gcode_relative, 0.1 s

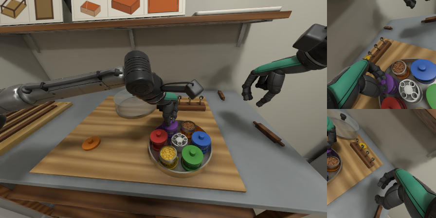R 573 -239 147, 1 0 -100, 94 34 1, 23, tips 15 27 124, 23 66 125, 6 66 125, -10 40 66, -22 39 60. L 541 25 74, 0 -2 -100, -94 33 0, 9, tips 15 -32 125, 24 -57 126, 6 -56 126, -10 -43 56, -22 -42 51. Base. Camera 249 10 330, 81 10 -58, 10 -99 -4

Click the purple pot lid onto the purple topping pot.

T1 G91 G1 X0.0 Y0.0 Z0.0 A0.0 B0.0 C0.0 S23.4
T2 G91 G1 X-0.4 Y-0.9 Z1.4 A0.0 B0.0 C0.0 S13.0
T2 M100 (thumb) 0.1 2.7 0.4
T2 M100 (index) 0.1 -1.1 0.0
T2 M100 (middle) 0.0 -1.1 -0.1
